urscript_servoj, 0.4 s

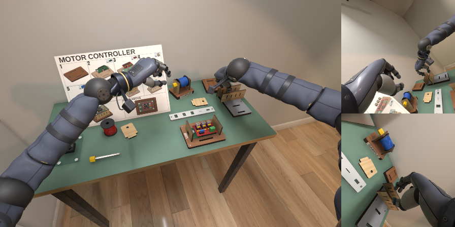R joints 71 57 -74 91 37 -64 23, 656 -401 115, 14 -49 -86, 98 19 5, 20, tips 15 29 124, 24 64 125, 6 65 125, -10 40 66, -21 39 60. L joints 53 17 -49 94 70 -29 -16, 597 -114 243, 35 -68 -64, -29 57 -77, 5, tips 15 -32 124, 15 -62 126, 6 -44 74, -10 -40 66, -21 -39 60. Torso joints 646. Base. Head -14 46. Camera 129 -19 559, 68 -16 -71, -23 -97 0
servoj([1.2352, 0.9910, -1.2852, 1.5939, 0.6375, -1.1240, 0.3968]) # right
rq_move(202) # right
set_thumb([0.015, 0.029, 0.124]) # right
set_index([0.024, 0.064, 0.125]) # right
set_middle([0.006, 0.065, 0.125]) # right
set_ring([-0.010, 0.040, 0.066]) # right
set_little([-0.021, 0.039, 0.060]) # right
servoj([0.9309, 0.3032, -0.8543, 1.6354, 1.2235, -0.5128, -0.2747]) # left
rq_move(241) # left
set_thumb([0.015, -0.032, 0.124]) # left
set_index([0.015, -0.062, 0.126]) # left
set_middle([0.006, -0.044, 0.074]) # left
set_ring([-0.010, -0.040, 0.066]) # left
set_little([-0.021, -0.039, 0.060]) # left
set_torso([0.646])
set_base([0.000, 0.000, 0.0000])
set_head([-0.2360, 0.7961])

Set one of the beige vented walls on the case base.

servoj([1.2406, 0.9164, -1.3246, 1.4815, 0.5941, -1.1689, 0.5025]) # right
set_ring([-0.010, 0.041, 0.066]) # right
servoj([0.9315, 0.3033, -0.8538, 1.6371, 1.2227, -0.5138, -0.2728]) # left
rq_move(240) # left
set_index([0.015, -0.061, 0.126]) # left
set_middle([0.006, -0.043, 0.074]) # left
set_ring([-0.010, -0.040, 0.067]) # left
